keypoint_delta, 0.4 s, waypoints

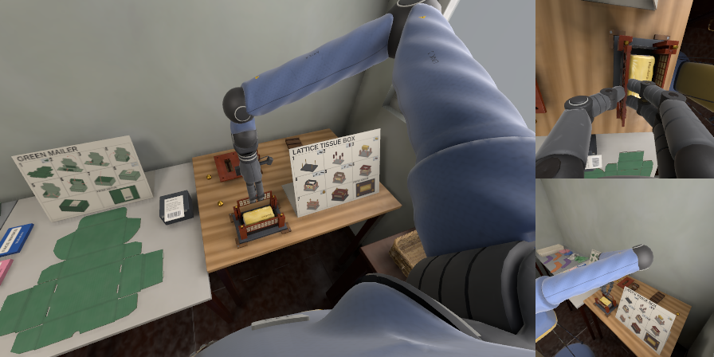R -53 620 469, 6 99 -9, 33 -11 -94, 0, tips 0 -10 176, 15 11 178, -15 11 178. Base. Head -19 48. Camera 1588, 0 75 67, 100 0 0

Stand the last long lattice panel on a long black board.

R500506499500499501500499501t500519491i500486494m500486494 B500500500
